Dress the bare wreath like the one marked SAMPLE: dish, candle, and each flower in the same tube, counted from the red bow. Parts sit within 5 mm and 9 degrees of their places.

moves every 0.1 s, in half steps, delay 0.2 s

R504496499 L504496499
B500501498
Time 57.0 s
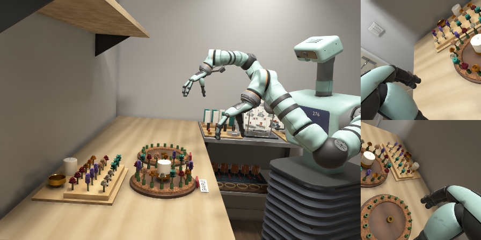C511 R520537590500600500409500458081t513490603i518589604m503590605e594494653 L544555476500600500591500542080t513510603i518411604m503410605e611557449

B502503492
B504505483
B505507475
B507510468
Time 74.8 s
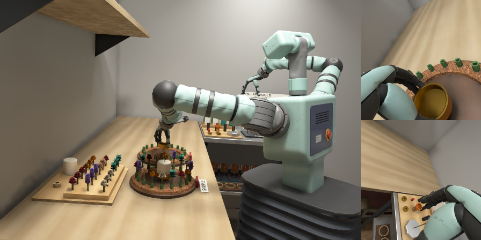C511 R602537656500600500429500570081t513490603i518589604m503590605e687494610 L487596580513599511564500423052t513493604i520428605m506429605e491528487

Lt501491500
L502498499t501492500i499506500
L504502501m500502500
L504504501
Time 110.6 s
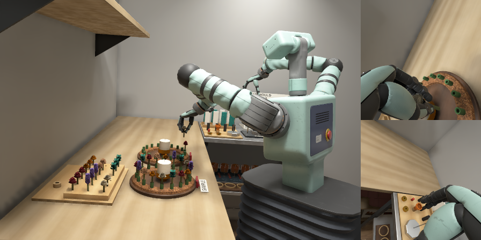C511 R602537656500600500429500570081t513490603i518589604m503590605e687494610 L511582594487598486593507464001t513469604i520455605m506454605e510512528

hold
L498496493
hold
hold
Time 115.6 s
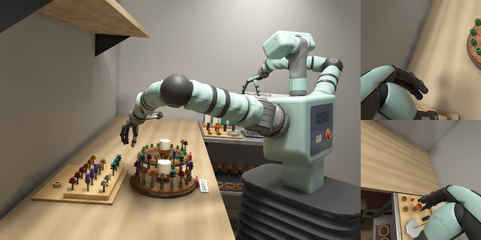C511 R602537656500600500429500570081t513490603i518589604m503590605e687494610 L453585532499600499573500432029t513481605i520440605m506440605e499521451

L494512490500502500500
L500502498
hold
L502496499
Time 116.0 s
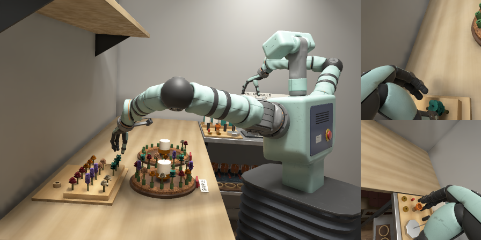C511 R602537656500600500429500570081t513490603i518589604m503590605e687494610 L446590526500600500571500429029t513481605i520440605m506440605e500522449

L502498499
L502514499
L504528501e493504513
L502530500
L502524500
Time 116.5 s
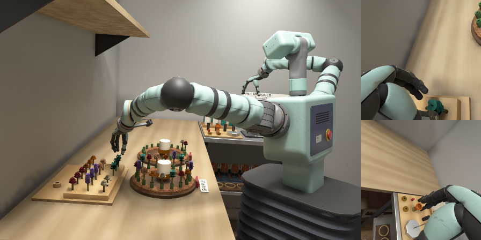C511 R602537656500600500429500570081t513490603i518589604m503590605e687494610 L447592526500600500571500429029t513481605i520440605m506440605e499523450

L504514499
hold
hold
hold
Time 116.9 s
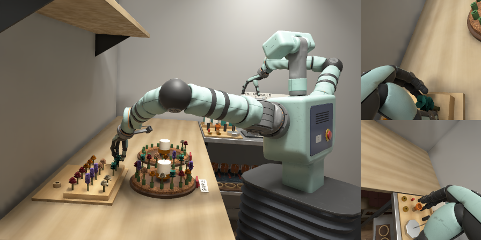C511 R602537656500600500429500570081t513490603i518589604m503590605e687494610 L447597526500600500571500429029t513481605i520440605m506440605e498524451

hold
hold
L501496502
hold
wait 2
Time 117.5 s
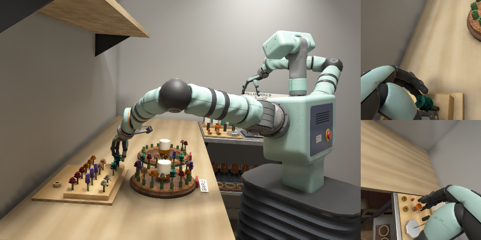C511 R602537656500600500429500570081t513490603i518589604m503590605e687494610 L447597526500600500571500429029t513481605i520440605m506440605e498524452

Lt500494500i500505500m500505500
Li500510500m500510500
Lt500494500i500510500m500505500
Lt500495500i500504500m500505500
Lt500499500i500499500m500501500
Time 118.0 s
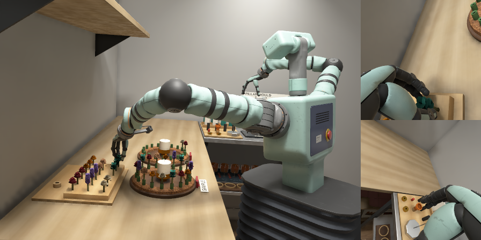C511 R602537656500600500429500570081t513490603i518589604m503590605e687494610 L447597526500600500571500429018t513476605i520446605m506446605e498524452

Lt500496499i500500499m499503499
L502490499
L502478499t500495499i500503500m500504499
L502456499
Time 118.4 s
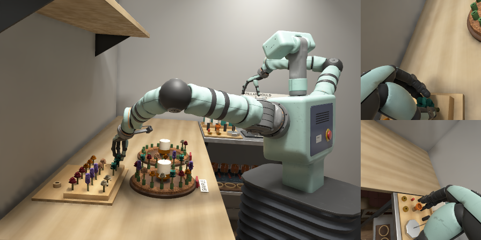C511 R602537656500600500429500570081t513490603i518589604m503590605e687494610 L447597526500600500571500429014t513475605i520448605m505447606e498524452

L502436499
L505424503500502500500m500504498
L508422508
L521430526500508500500
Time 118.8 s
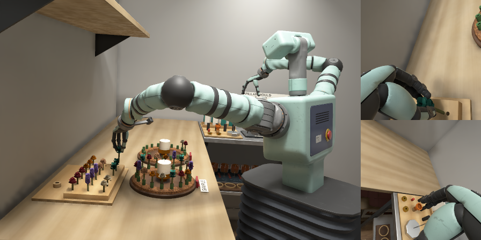C511 R602537656500600500429500570081t513490603i518589604m503590605e687494610 L447587526500600500570500429013t513474605i520450605m506447606e500521449

L540446549500518500500
L554464566500526500500
L562480577500530500500e484490541
L565490581500530500500
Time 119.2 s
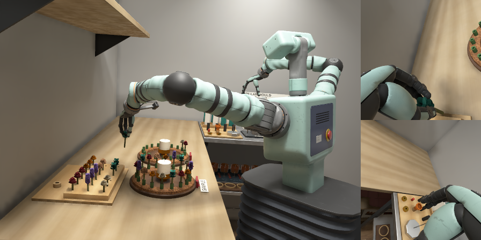C511 R602537656500600500429500570081t513490603i518589604m503590605e687494610 L453574534500600500563500423013t513474605i520450605m506448605e501518450

L567496582500530500500
L567498582500532500500
L567498582500532498500
L565498579500530498500
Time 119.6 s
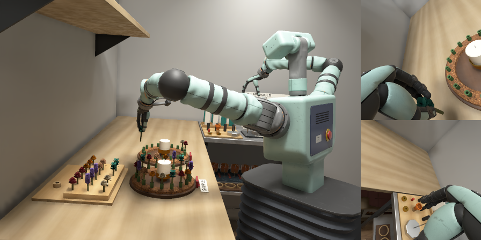C511 R602537656500600500429500570081t513490603i518589604m503590605e687494610 L467572552499600499543500410013t513474605i520450605m506448605e497517459

L565496579502530500500
L567496582502530500500
L567498582500530498500e493504579
L565498579500532500500
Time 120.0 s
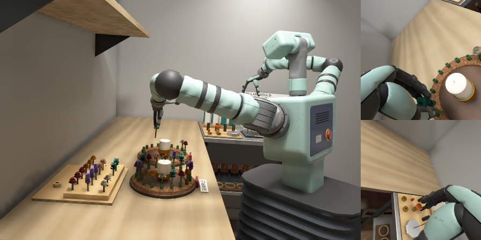C511 R602537656500600500429500570081t513490603i518589604m503590605e687494610 L482572571500600499521500402013t513474605i520450605m506448605e493518473

L565498579502532500500
L563504579502530500500
L560510574502528500500
L548518559502522499500
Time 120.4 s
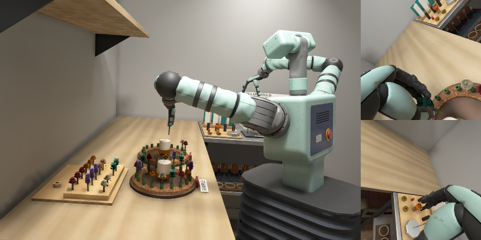C511 R602537656500600500429500570081t513490603i518589604m503590605e687494610 L496573589500600499497499400013t513474605i520450605m506448605e493520491

L529524534502512499500
L513518513502506500500
L504506501
hold
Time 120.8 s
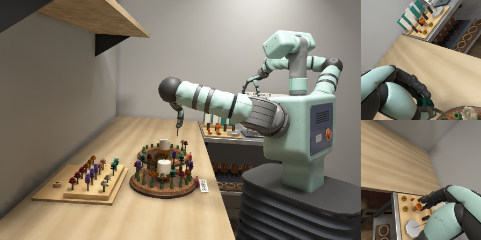C511 R602537656500600500429500570081t513490603i518589604m503590605e687494610 L505577601500600499483499402013t513474605i520450605m506448605e494525505

hold
hold
L500498498
hold
L501498496
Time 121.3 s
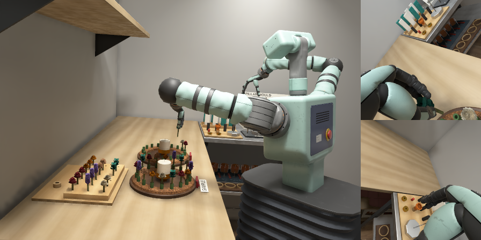C511 R602537656500600500429500570081t513490603i518589604m503590605e687494610 L505578601500600500482500402013t513474605i520450605m506448605e494526506

hold
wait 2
L504512493502500499500
L505530487503500497500e496512493
L504538491
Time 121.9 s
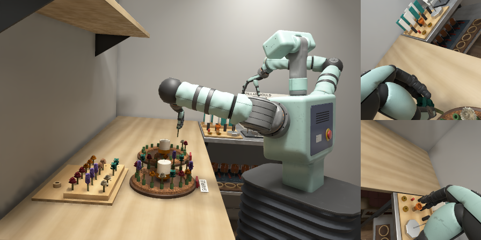C511 R602537656500600500429500570081t513490603i518589604m503590605e687494610 L505579601500600500482500402013t513474605i520450605m506448605e494526506

L501540496
L500534502
L497526503
L500520500
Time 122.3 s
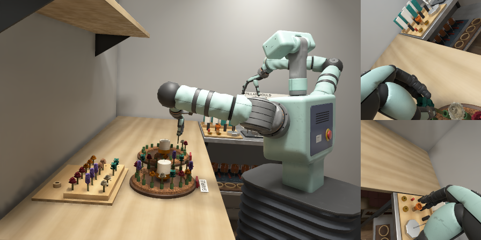C511 R602537656500600500429500570081t513490603i518589604m503590605e687494610 L506587600502600501482501402013t513474605i520450605m506448605e494529505

L503514497
L501512496
L501512496t499496498m500503499
hold
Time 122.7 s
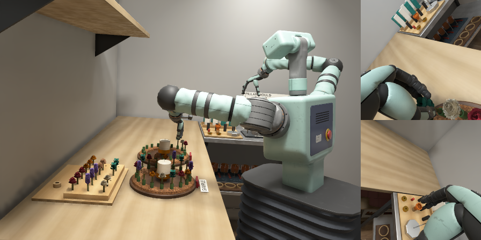C511 R602537656500600500429500570081t513490603i518589604m503590605e687494610 L506592600502600501482501402013t513474605i520450605m506448605e494532506

hold
hold
hold
Lt500498500m500502500
Lt500500501m500501500
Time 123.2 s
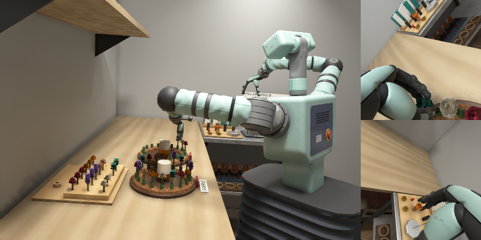C511 R603537656500600500429500570081t513490603i518589604m503590605e687494610 L506594600502600501482501402013t513475604i520450605m506448605e494534506

L500496498t500501500i500499500m500499500
L500494498t500501500i500498500m500498500
Lt500502499i500497500m500497499
L501492496t500503500i500496500m500497500
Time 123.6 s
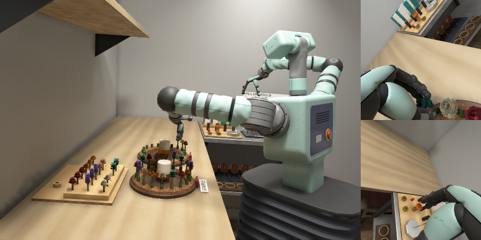C511 R602537656500600500429500570081t513490603i518589604m503590605e687494610 L506593600502600501482501402015t513476605i520450605m506447606e494533506

L501478496t500505500i500492500m500494500
L498464491500498500500
L484458472500494500500i500495500
L469460449500488500500
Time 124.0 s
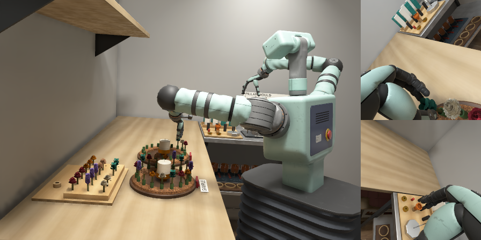C511 R602537656500600500429500570081t513490603i518589604m503590605e687494610 L505590600501600501483501402024t513480604i520444605m506442605e494532506

L456470426500482500500m499500500
L445484411500478500500
L440494407498478500500e496482413
L440498407498478500500e502486416
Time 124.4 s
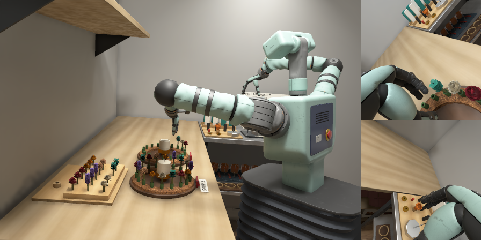C511 R603537656500600499429500570081t513490603i518589604m503590605e687494610 L498583588501600502494502400029t513481604i520440605m506440605e492527494

L440498407498478500500e506490417
L440498407498476500500e511490420
L442498408498476500500
L442498406498478500500
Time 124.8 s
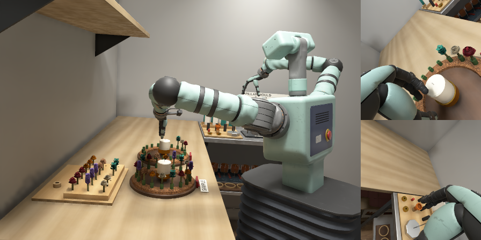C511 R602537656500600500429500570081t513490603i518589604m503590605e687494610 L484583568501600501511501401029t513481604i520440605m505440605e492524475

L442498408498478500500
L442498408498476500500
L442498408498476500500
L441496410500478502500
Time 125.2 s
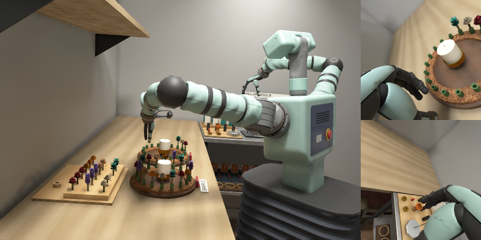C511 R602537656500600500429500570081t513490603i518589604m503590605e687494610 L471583547501600501528501404029t513481604i520440605m505440605e496522458

L442496408500478502500
L442496408498476500500
L443498410498476500500
L443498410498478501500
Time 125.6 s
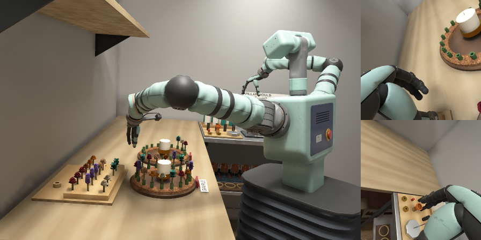C511 R602537656500600500429500570081t513490603i518589604m503590605e687494610 L457583527501600501545501411029t513481604i520440605m505440605e502521446

L442498408498478501500
L442498408500476502500
L445504413500478502500
L451512422500480502500
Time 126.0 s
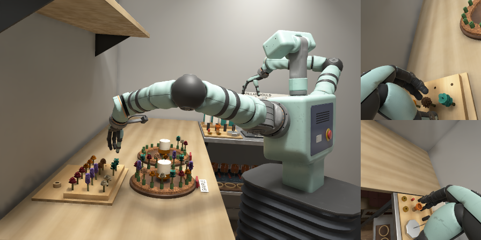C511 R602537656500600500429500570081t513490603i518589604m503590605e687494610 L444584507501600500560500420029t513481604i520440605m505440605e507520439

L466520445498486500500
L483524469498492500500
L495514488500496502500
L499500496
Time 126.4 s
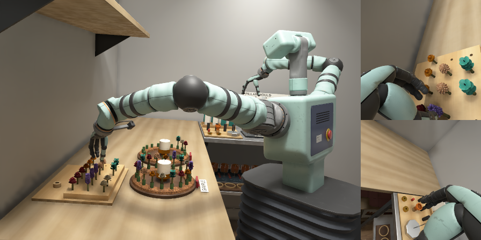C511 R602537656500600500429500570081t513490603i518589604m503590605e687494610 L434587492501600500570499428029t513481604i520440605m505440605e508520437

L502496499
hold
hold
hold
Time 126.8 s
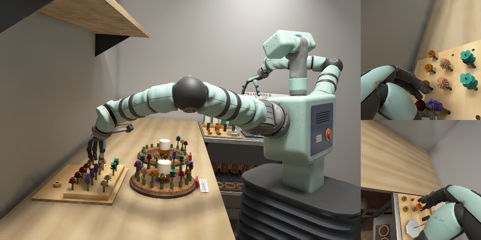C511 R602537656500600500429500570081t513490603i518589604m503590605e687494610 L434589491500600500570500429029t513481604i520440605m505440605e508521437

L502496500
L503494503
hold
L502496500
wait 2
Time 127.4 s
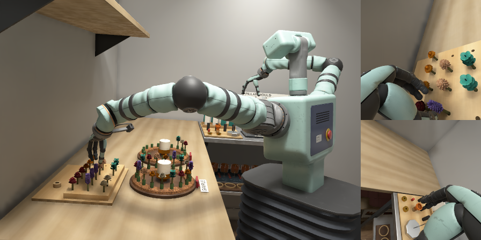C511 R602537656500600500429500570081t513490603i518589604m503590605e687494610 L434589492500600500570500429029t513481604i520440605m505440605e508521437

L502506500
L500516502
L500526500
L502530500
L502524500
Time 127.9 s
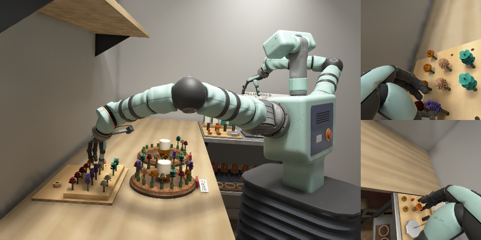C511 R602537656500600500429500570081t513490603i518589604m503590605e687494610 L433591492500600500570500429029t513481604i520440605m505440605e507521438

L502516499
L502506499
hold
hold
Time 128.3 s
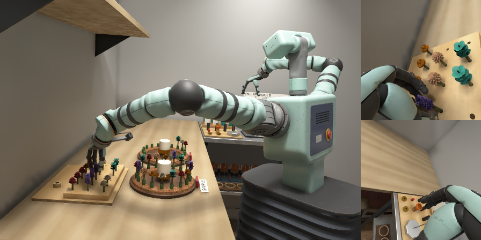C511 R602537656500600500429500570081t513490603i518589604m503590605e687494610 L433597492500600500570500429029t513481604i520440605m505440605e506523439

Lt500498500i500502500m500503500
Lt500495500i500504500m500505500
Lm500505500
Lt500496500i500504500m500505500
Lt500496500i500504500m500505500
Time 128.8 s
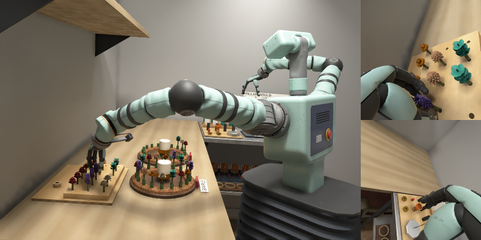C511 R602537656500600500429500570081t513490603i518589604m503590605e687494610 L433597492500600500570500429025t513480604i520442605m505442605e505523439

Li500504500m500505500
Lt500497500i500504500m500505500
Lt500496500i500504500m500505499
Lt500496500i500504500
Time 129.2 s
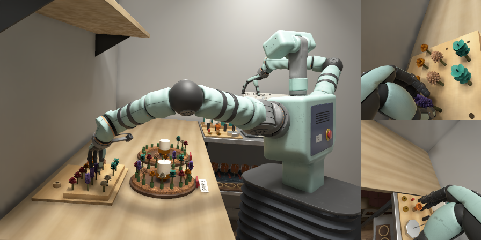C511 R602537656500600500429500570081t513490603i518589604m503590605e687494610 L433597492500600500570500429014t513475604i520447605m505448606e505523439

Lt499500500i500501500m500501500
Lt500496498i499501499m500502499
hold
L502496500t500495499i499502500m500503499
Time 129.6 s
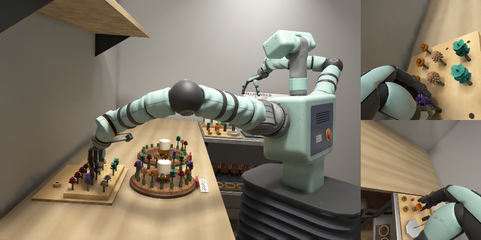C511 R602537656500600500429500570081t513490603i518589604m503590605e687494610 L433597492500600500570500429009t513473605i520450605m505452605e505523439

L502484500
L502466499
L504444499
L504424501
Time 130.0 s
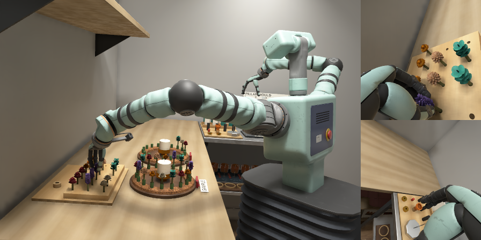C511 R602537656500600500429500570081t513490603i518589604m503590605e687494610 L433596492500600500570500429008t513472604i520450605m505452605e506523439

L503414503
L508416510500502500500
L521430534500506500500
L535448558500508500500
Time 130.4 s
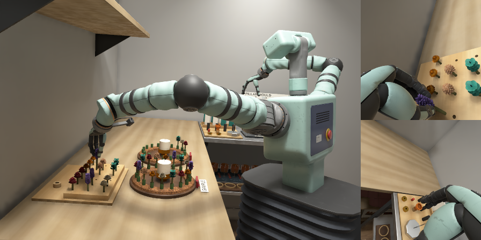C511 R602537656500600500429500570081t513490603i518589604m503590605e687494610 L434581492500600500570500429008t513472604i520450606m505452605e509519437

L545468577500512500500
L551482588500514498500
L554492591500514498500
L554496591500516500500
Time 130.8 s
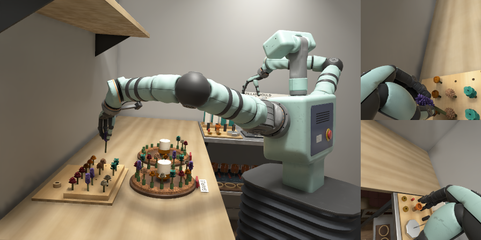C511 R602537656500600500429500570081t513490603i518589604m503590605e687493610 L440570504499600500566500425008t513472604i520450606m505452605e509518437

L554498591500516500500
L556496592502514500500
L556496592502514500500e472502549
L554498591500514500500
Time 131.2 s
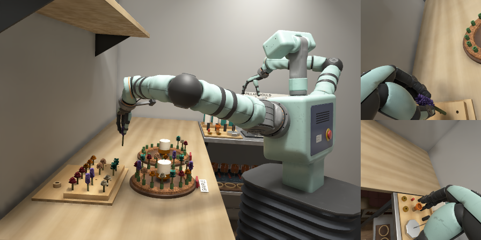C511 R602537656500600500429500570081t513490603i518589604m503590605e687493610 L452569525500600499557499418008t513472604i520450606m505452605e504519444

L554496591500514500500
L554496591502516499500
L554498591502516499500
L554498591502514500500
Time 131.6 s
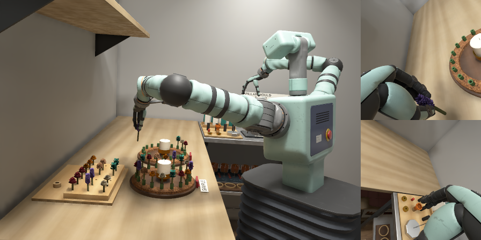C511 R602537656500600500429500570081t513490603i518589604m503590605e687494610 L464569545500600499548499412008t513472604i520450606m505452605e498520455

L554496591502514500500
L555496589500514500500
L554496591500514500500e492502586
L552498591502514500500e497502588
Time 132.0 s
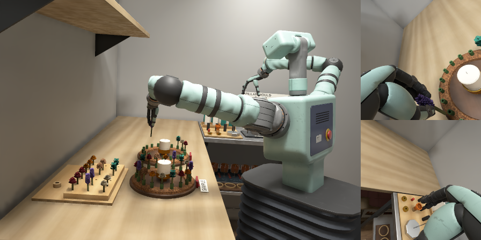C511 R602537656500600500429500570081t513490603i518589604m503590605e687494610 L476569566500600500537500407008t513472604i520450606m505452605e493522471

L555498589502514500500
L555500587502514500500
L551506586502514500500
L545512579502514500500
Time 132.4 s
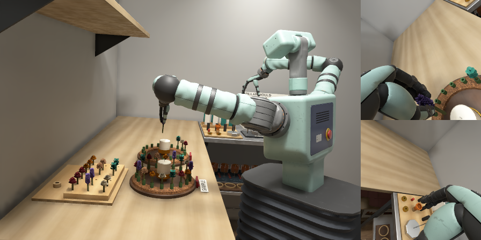C511 R602537656500600500429500570081t513490603i518589604m503590605e687493610 L487569587500600499527499404008t513472604i520450606m505452605e492523490

L532518553
L518522527502504500500
L506514508
hold
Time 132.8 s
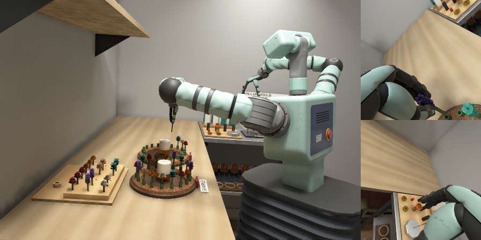C511 R602537656500600500429500570081t513490603i518589604m503590605e687493610 L497573604500600499518499402008t513472604i520450606m505452605e495526507

hold
hold
hold
hold
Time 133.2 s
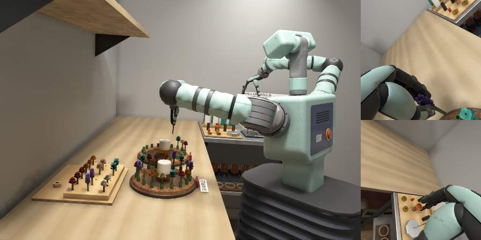C511 R602537656500600500429500570081t513490603i518589604m503590605e687493610 L498575605500600500517500401008t513472604i520450606m505452605e495528508

L499498496
L499498494
hold
hold
hold
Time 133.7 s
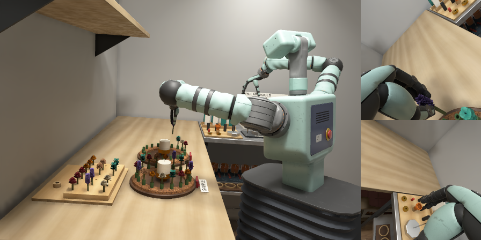C511 R602537656500600500429500570081t513490603i518589604m503590605e687493610 L498575605500600500517500401008t513472604i520450606m505452605e495528508

L499506496504500499500
L499518496509500496500
L499530494511500497500
L499540494509500496500
L499540494505500497500
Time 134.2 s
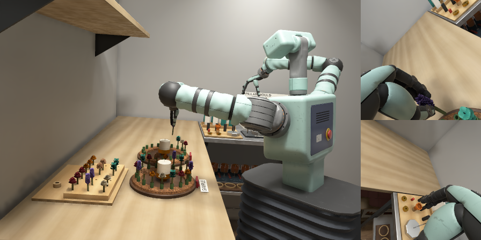C511 R603537656500600500429500570081t513490603i518589604m503590605e687493610 L498577605501600503517503402008t513472604i520450606m505452605e494530506

L501536496
L498528501
L495524503
L498518500
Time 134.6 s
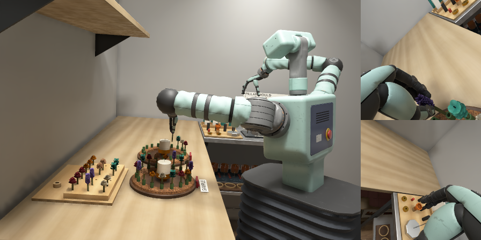C511 R602537656500600500429500570081t513490603i518589604m503590605e687493610 L497586604503600507517506402008t513472604i520450606m505452605e493536505

L503514497e501504504
L503512497
L501510496
L501506496
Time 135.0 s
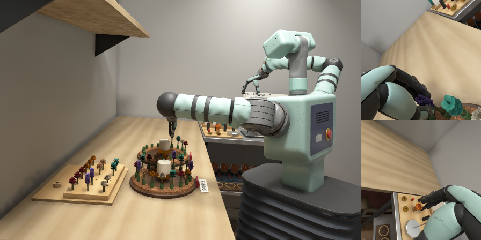C511 R602537656500600500429500570081t513490603i518589604m503590605e687493610 L497591605503600507517506402008t513472604i520450606m505452605e493538506

hold
hold
L500496498t499497499i500502499m500502499
Lt500499500i500501500m500501500
